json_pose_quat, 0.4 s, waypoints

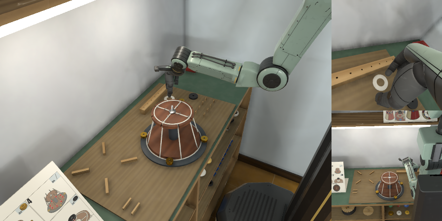R 631 -4 92, 9 10 -99, 60 -80 -3, 29, tips 20 23 149, 20 90 150, 8 52 90, -13 49 80. Base. Camera 105 840 779, 42 -65 -63, -86 -51 -5
{"arm": {"position": [0.631, -0.004, 0.092], "rotation": [0.033, -0.947, -0.315, -0.057], "gripper": 0.029, "thumb": [0.020, 0.023, 0.149], "index": [0.020, 0.090, 0.150], "middle": [0.008, 0.052, 0.090], "ring": [-0.013, 0.049, 0.080]}, "base": [0.000, 0.000, 0.000]}

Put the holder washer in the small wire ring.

{"arm": {"position": [0.648, -0.038, 0.040], "rotation": [0.025, -0.963, -0.259, -0.073], "gripper": 0.028, "thumb": [0.020, 0.024, 0.149], "index": [0.020, 0.089, 0.150], "middle": [0.008, 0.053, 0.090], "ring": [-0.013, 0.048, 0.080]}}
